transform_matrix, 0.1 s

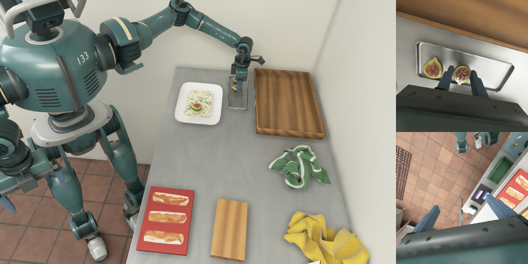R 369 -194 243, 0 0 -100, 0 100 0, 110. L 145 698 31, 1 -1 -100, 76 -66 1, 39. Base. Camera 914 -132 902, -54 42 -73, 59 80 3
right matrix: -1.000 0.000 0.000 0.369 0.000 1.000 0.000 -0.194 0.000 0.000 -1.000 0.243; gripper: 0.110
left matrix: 0.655 0.755 0.011 0.145 0.755 -0.655 -0.006 0.698 0.003 0.012 -1.000 0.031; gripper: 0.039
base: 0.000 0.000 0.000

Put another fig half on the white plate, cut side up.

left matrix: 0.654 0.756 0.011 0.145 0.756 -0.654 -0.006 0.698 0.003 0.012 -1.000 0.031; gripper: 0.036
